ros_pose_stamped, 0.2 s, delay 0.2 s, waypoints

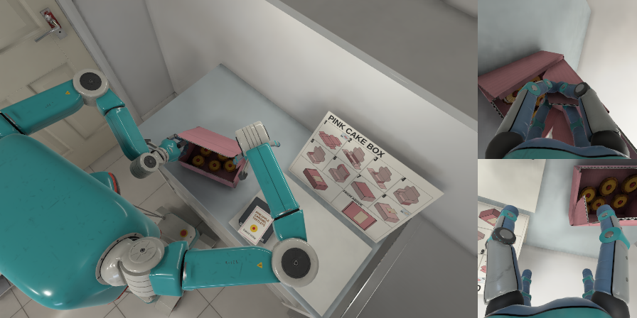R 467 -315 1104, 29 5 -96, 57 79 22, 126, tips 0 -72 123, 73 0 123, 0 72 124, -73 0 123. L 423 -34 976, 83 0 -56, 37 74 56, 2, tips 0 7 123, 7 0 121, 0 -9 124, -9 0 123. Base. Camera 115 -464 1886, 36 22 -91, 53 -85 0
right_pose: {position: {x: 0.4667, y: -0.3152, z: 1.1042}, orientation: {x: 0.316, y: 0.937, z: 0.072, w: 0.131}}
right_gripper: {position: 0.1261}
right_thumb: {thumb_x: 0.0000, thumb_y: -0.0724, thumb_z: 0.1233}
right_index: {index_x: 0.0731, index_y: 0.0000, index_z: 0.1230}
right_middle: {middle_x: 0.0000, middle_y: 0.0719, middle_z: 0.1237}
right_ring: {ring_x: -0.0731, ring_y: 0.0000, ring_z: 0.1227}
left_pose: {position: {x: 0.4235, y: -0.0340, z: 0.9760}, orientation: {x: 0.319, y: 0.823, z: 0.172, w: 0.438}}
left_gripper: {position: 0.0023}
left_thumb: {thumb_x: 0.0000, thumb_y: 0.0069, thumb_z: 0.1229}
left_index: {index_x: 0.0071, index_y: 0.0000, index_z: 0.1215}
left_middle: {middle_x: 0.0000, middle_y: -0.0089, middle_z: 0.1235}
left_ring: {ring_x: -0.0085, ring_y: 0.0000, ring_z: 0.1227}
base: {forward: 0.0000, left: 0.0000, turn_left: 0.000}

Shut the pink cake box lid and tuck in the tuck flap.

right_pose: {position: {x: 0.4660, y: -0.2310, z: 1.1145}, orientation: {x: 0.322, y: 0.942, z: 0.046, w: 0.088}}
right_thumb: {thumb_x: 0.0000, thumb_y: -0.0727, thumb_z: 0.1224}
right_index: {index_x: 0.0728, index_y: 0.0000, index_z: 0.1227}
right_middle: {middle_x: 0.0000, middle_y: 0.0715, middle_z: 0.1236}
left_pose: {position: {x: 0.4228, y: -0.0304, z: 0.9644}, orientation: {x: 0.316, y: 0.823, z: 0.169, w: 0.440}}
left_gripper: {position: 0.0000}
left_thumb: {thumb_x: 0.0000, thumb_y: -0.0060, thumb_z: 0.1152}
left_index: {index_x: -0.0109, index_y: 0.0010, index_z: 0.1105}
left_middle: {middle_x: 0.0000, middle_y: 0.0111, middle_z: 0.1115}
left_ring: {ring_x: 0.0113, ring_y: 0.0010, ring_z: 0.1089}
base: {forward: -0.0006, left: 0.0000, turn_left: -0.001}
